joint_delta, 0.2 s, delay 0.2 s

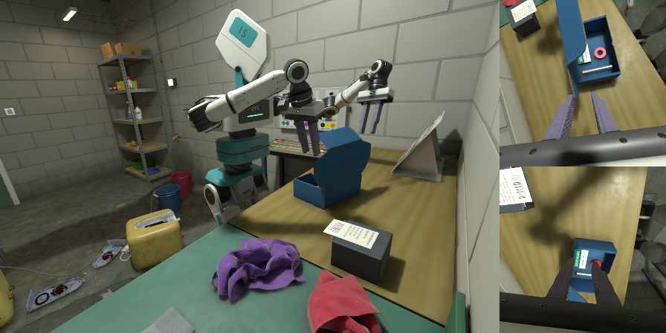R joints 95 30 -70 74 -80 99 -35, 543 -119 234, 1 31 -95, -99 12 2, 36. L joints 85 32 -45 60 84 -112 -72, 581 230 248, 3 -38 -92, -98 16 -10, 35. Torso joints 334. Base. Camera 959 -747 437, -72 61 -32, 66 75 -6

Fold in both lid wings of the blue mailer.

R498500503500498501501500 L550455405405513485513500 B500500500
